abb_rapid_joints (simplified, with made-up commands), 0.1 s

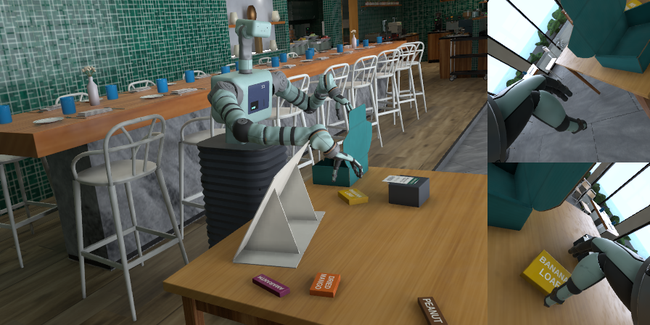R joints 57 50 -43 62 105 -62 -18, 639 -279 87, 3 3 -100, 72 69 4, 81, tips 13 -11 103, 18 87 105, 3 90 105. L joints 14 56 5 139 85 -105 61, 408 278 201, 7 -2 -100, -96 25 -7, 50, tips 12 -8 105, 18 -70 105, 4 -70 105. Torso joints 251. Base. Camera 1306 -1881 642, -56 79 -26, 83 55 -10
T_ROB_R: MoveAbsJ [56.9,50.0,-43.2,62.1,105.4,-61.7,-18.1], v10, fine, tool0;
T_ROB_R: g_MoveTo 80.6;
T_ROB_R: Set_thumb [12.5,-10.6,103.1];
T_ROB_R: Set_index [17.5,87.3,104.8];
T_ROB_R: Set_middle [3.2,89.6,105.4];
T_ROB_L: MoveAbsJ [13.9,55.8,4.6,138.8,85.0,-104.5,61.1], v10, fine, tool0;
T_ROB_L: g_MoveTo 49.9;
T_ROB_L: Set_thumb [12.4,-7.8,104.7];
T_ROB_L: Set_index [17.7,-70.3,105.1];
T_ROB_L: Set_middle [3.8,-70.2,105.2];
Set_torso [251.4];
Set_base [0.0,0.0,0.0];

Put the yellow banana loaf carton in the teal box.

T_ROB_R: MoveAbsJ [55.8,52.1,-43.2,66.3,104.6,-61.0,-15.9], v200, fine, tool0;
T_ROB_R: Set_thumb [12.5,-10.2,102.8];
T_ROB_R: Set_index [17.6,89.4,104.7];
T_ROB_R: Set_middle [3.3,90.1,105.2];
T_ROB_L: MoveAbsJ [12.3,56.4,6.3,140.8,85.6,-104.5,61.7], v150, fine, tool0;
T_ROB_L: g_MoveTo 50.0;
T_ROB_L: Set_thumb [12.4,-7.6,104.7];
T_ROB_L: Set_index [17.7,-69.4,105.8];
Set_base [22.1,-6.4,0.8];
